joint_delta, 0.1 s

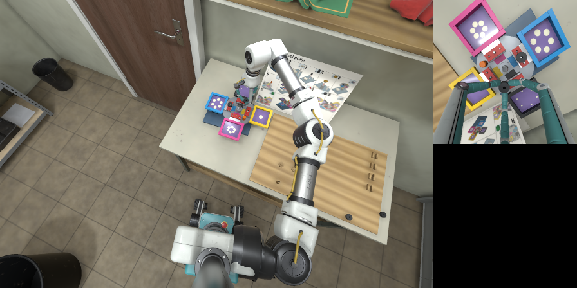R joints 100 15 -84 48 -92 99 -161, 713 -56 129, -2 0 -100, 97 24 -2, 20, tips 0 -17 198, 14 7 199, -15 8 199. Torso joints 260. Base. Camera 138 3 958, 35 6 -93, 16 -99 0

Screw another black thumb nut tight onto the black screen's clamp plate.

R495446493415487477453485t500510497i485491494m515491494 B500500500
